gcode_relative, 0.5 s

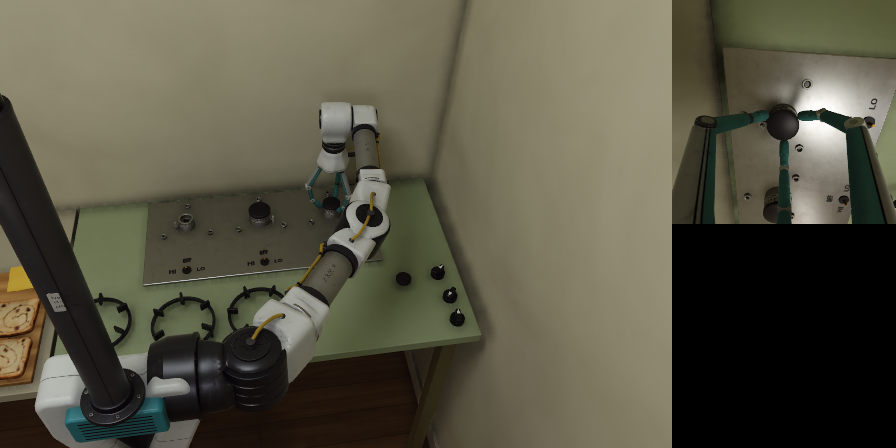R 700 -437 44, 0 1 -100, -90 44 1, 50, tips 0 -33 199, 26 15 199, -27 16 199. Base. Camera -444 -243 1227, 66 -12 -74, -15 -99 3

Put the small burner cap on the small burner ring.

G91 G1 X-67.7 Y-32.9 Z34.9 A-5.3 B-4.3 C5.8 S48.1
M100 (thumb) 0.0 3.7 0.0
M100 (index) -3.9 -1.9 0.0
M100 (middle) 5.1 -2.9 -1.0
